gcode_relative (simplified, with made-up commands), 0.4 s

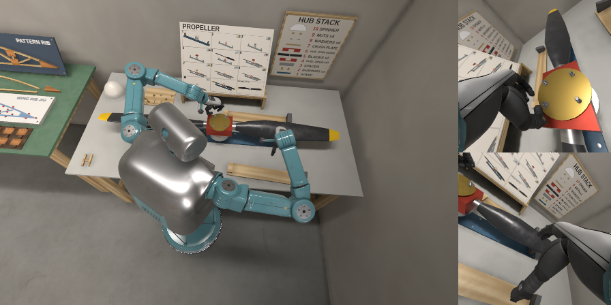R 450 -289 294, 0 0 -100, 97 26 0, 96, tips 15 -22 118, 21 115 118, 4 117 120. L 489 107 201, 1 0 -100, -86 51 0, 14, tips 18 -26 107, 17 -68 107, 6 -43 74. Base. Camera -155 -367 1199, 42 23 -88, 55 -83 4

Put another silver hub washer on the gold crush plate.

T2 G91 G1 X4.4 Y73.5 Z1.9 A-0.2 B0.3 C4.9 S14.4
T2 M100 (index) 0.0 0.2 1.1
